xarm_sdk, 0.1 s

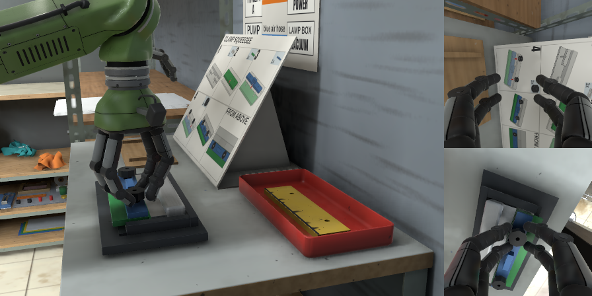R 422 -167 928, -1 0 -100, -95 -30 1, 17, tips 18 -17 147, 18 17 147, -18 16 147, -18 -16 147. L 559 279 1022, 69 12 -71, 72 -9 68, 55, tips 18 35 146, 18 -35 147, -18 -35 146, -18 35 147. Base. Camera 330 -816 1155, 32 91 -25, 94 -33 -2
right.set_servo_cartesian([422.5, -166.5, 927.6, 179.7, 0.0, -72.5])
right.set_gripper_position(115)
right.move_thumb(18.0, -16.5, 146.8)
right.move_index(18.4, 16.5, 146.7)
right.move_middle(-18.4, 16.5, 146.6)
right.move_ring(-18.4, -16.5, 146.7)
left.set_servo_cartesian([559.2, 278.6, 1022.4, 136.2, -8.7, 90.8])
left.set_gripper_position(368)
left.move_thumb(18.2, 35.2, 146.3)
left.move_index(18.4, -35.4, 146.6)
left.move_middle(-18.4, -35.3, 146.5)
left.move_ring(-18.4, 35.3, 146.8)
base.move(0.0, 0.0, 0.0)

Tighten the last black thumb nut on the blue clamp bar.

right.set_servo_cartesian([422.6, -166.2, 928.0, 180.0, -0.2, -45.5])
right.set_gripper_position(116)
right.move_thumb(18.0, -16.4, 146.8)
right.move_index(18.4, 16.4, 146.7)
right.move_middle(-18.4, 17.2, 146.7)
right.move_ring(-18.4, -15.9, 146.8)
left.set_servo_cartesian([559.2, 278.7, 1022.4, 136.2, -8.7, 90.8])
left.move_thumb(18.3, 34.7, 146.4)
left.move_ring(-18.4, 34.8, 146.9)
